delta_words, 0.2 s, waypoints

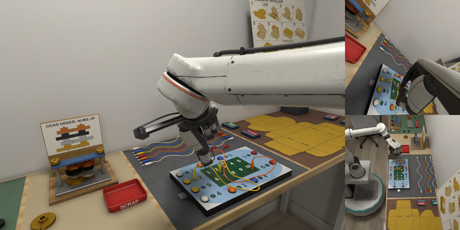R 78 294 504, 36 92 13, -15 -8 99, 0, tips 25 53 155, 26 77 157, 9 64 89, -15 61 79, -31 59 72. Base. Camera 419, -1 31 95, 100 3 0

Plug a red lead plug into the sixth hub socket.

R right 51 down 11 away 29 tipaway 3 cw 4 tipright 18 open 1t500505497i501495497m500500500r500500500l501500501 B500500500
